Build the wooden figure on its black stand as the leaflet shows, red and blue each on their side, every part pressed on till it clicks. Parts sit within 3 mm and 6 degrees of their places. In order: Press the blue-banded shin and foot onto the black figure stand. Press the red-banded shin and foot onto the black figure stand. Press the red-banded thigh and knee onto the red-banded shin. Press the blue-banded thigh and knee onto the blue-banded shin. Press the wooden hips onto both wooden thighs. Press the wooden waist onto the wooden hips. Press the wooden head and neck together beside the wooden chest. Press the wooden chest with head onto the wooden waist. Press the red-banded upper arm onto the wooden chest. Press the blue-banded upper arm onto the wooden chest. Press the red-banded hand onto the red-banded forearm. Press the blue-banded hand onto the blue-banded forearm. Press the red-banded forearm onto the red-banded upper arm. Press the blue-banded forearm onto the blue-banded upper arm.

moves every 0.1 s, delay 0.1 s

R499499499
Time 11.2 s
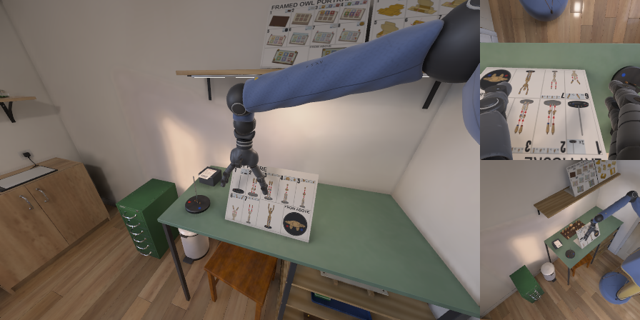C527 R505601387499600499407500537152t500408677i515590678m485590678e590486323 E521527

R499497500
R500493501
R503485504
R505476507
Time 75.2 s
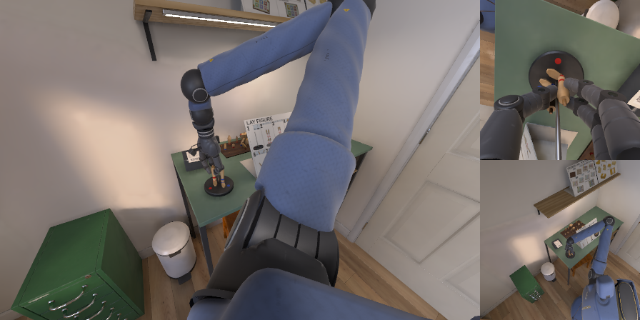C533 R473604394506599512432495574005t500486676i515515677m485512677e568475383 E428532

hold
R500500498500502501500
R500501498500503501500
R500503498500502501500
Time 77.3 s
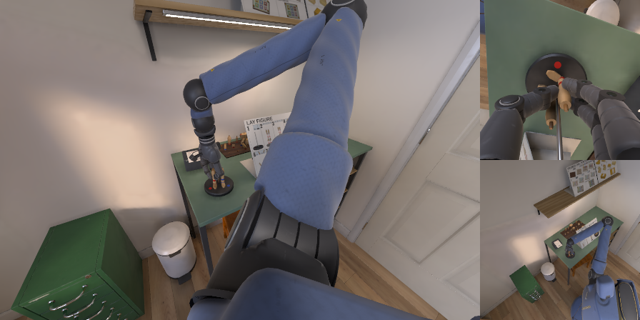C533 R473611394505599512434494575001t500489675i515511676m485513677e567480387 E428532

Rt500510496m500492497
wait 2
Rt500509496
R501501499
R501499499i500494498m500493498
R501497499t500508497
R501496499
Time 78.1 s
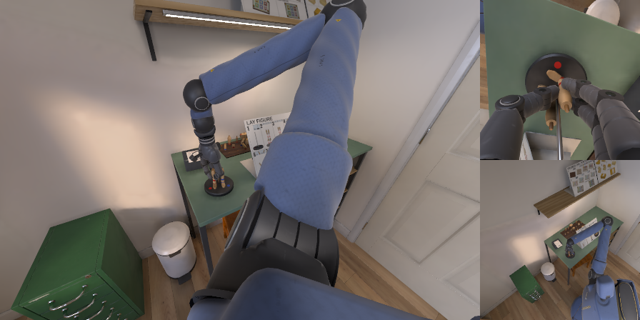C533 R473611394505599512434494575001t500489675i515511677m485513677e567480387 E428532

Ri500494498m500493498
Rt500506498i500496499m500495499
Rt500503499i500498499m500497499
Rm500498499
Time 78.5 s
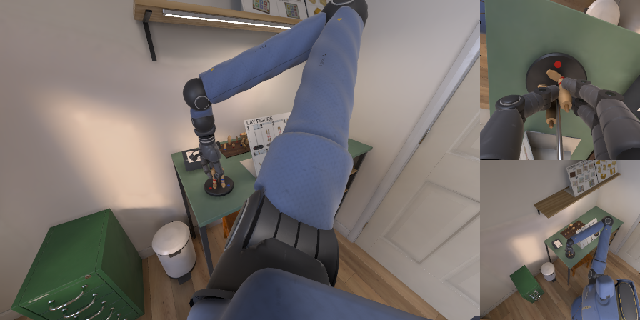C533 R473610394506599512434495575002t500488675i515512677m485514678e567479386 E428532

Rt500502499i500499499
R500497499t500501499m500498499
Ri500499500
Rt500503499i500498500
Rt500504499i500497500m500496499
Rt500505499i500497499
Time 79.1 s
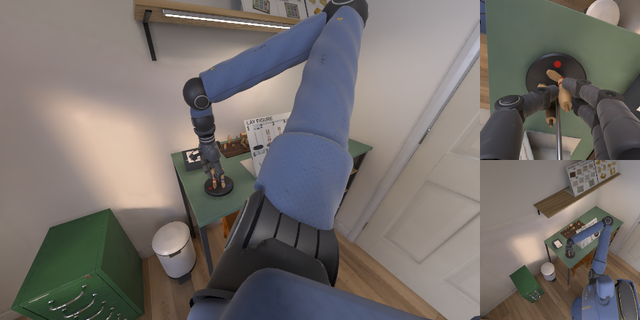C533 R473610394505599512434495575002t500488675i515511677m485513677e567479386 E428532

R501498498
R501493498t500504499
R501488499t500503499i500498499m500497499
R500487499t500501500i500499500m500498500
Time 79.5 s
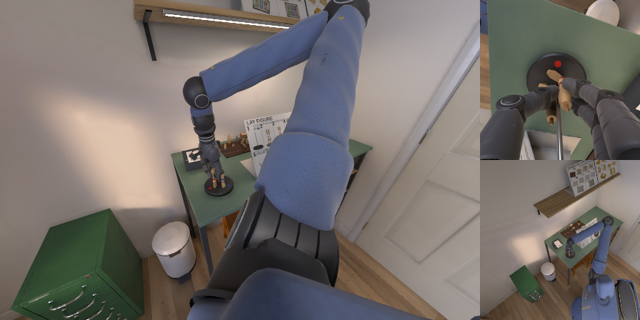C533 R473607394505599512435495575002t500488676i515512677m485513678e568478384 E428532

R500491499m500499500
R500497498
R501501498t500501500i500499500
R501502499
